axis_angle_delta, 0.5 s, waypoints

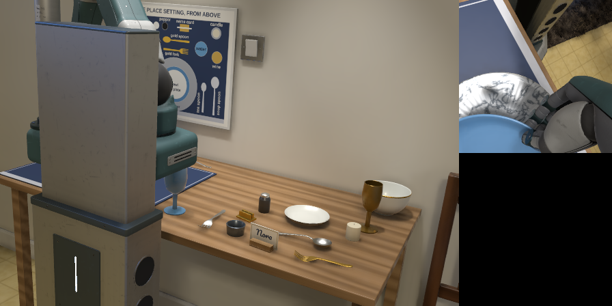R 268 379 115, 56 19 -81, -76 -26 -59, 0, tips 15 45 123, 21 58 124, 4 60 124. Base. Camera -804 -706 583, 84 46 -29, 50 -87 6

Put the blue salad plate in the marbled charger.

position: -1.6 -0.6 -5.1; rotation: 0.57 -0.82 0.00 0.3; thumb: 0.4 2.3 -1.1; index: -0.1 -1.3 -0.5; middle: 0.0 -0.5 -0.2
base: 0.0 0.0 0.0
